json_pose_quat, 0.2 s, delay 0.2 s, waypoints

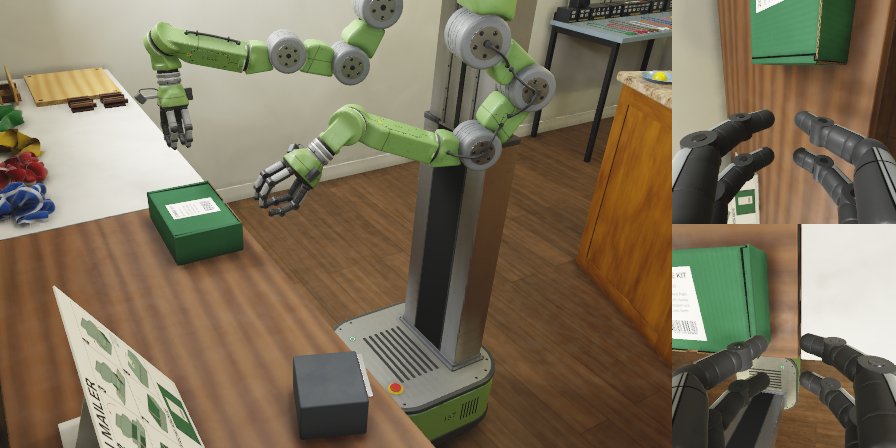R 609 -294 170, 0 20 -98, 1 -98 -20, 26, tips 18 -21 146, 18 21 146, -18 21 147, -18 -21 146. L 526 86 153, 76 -9 -64, -64 0 -77, 16, tips 18 16 147, 18 -16 147, -18 -16 147, -18 16 147. Base. Camera 996 1210 800, -43 -75 -50, -87 49 3
{"right": {"position": [0.609, -0.294, 0.170], "rotation": [0.102, -0.995, -0.003, -0.002], "gripper": 0.026, "thumb": [0.018, -0.021, 0.146], "index": [0.018, 0.021, 0.146], "middle": [-0.018, 0.021, 0.147], "ring": [-0.018, -0.021, 0.146]}, "left": {"position": [0.526, 0.086, 0.153], "rotation": [0.270, -0.626, 0.654, -0.327], "gripper": 0.016, "thumb": [0.018, 0.016, 0.147], "index": [0.018, -0.016, 0.147], "middle": [-0.018, -0.016, 0.147], "ring": [-0.018, 0.016, 0.147]}, "base": [0.000, 0.000, 0.000]}

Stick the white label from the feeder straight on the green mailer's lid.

{"right": {"position": [0.611, -0.295, 0.170], "rotation": [0.102, -0.995, -0.003, -0.003], "gripper": 0.057, "thumb": [0.018, -0.038, 0.146], "index": [0.018, 0.038, 0.146], "middle": [-0.018, 0.038, 0.147], "ring": [-0.018, -0.038, 0.146]}, "left": {"position": [0.526, 0.087, 0.152], "rotation": [0.269, -0.626, 0.654, -0.329], "gripper": 0.044, "thumb": [0.018, 0.032, 0.147], "index": [0.018, -0.032, 0.147], "middle": [-0.018, -0.032, 0.147], "ring": [-0.018, 0.032, 0.147]}, "base": [0.000, 0.001, 0.000]}
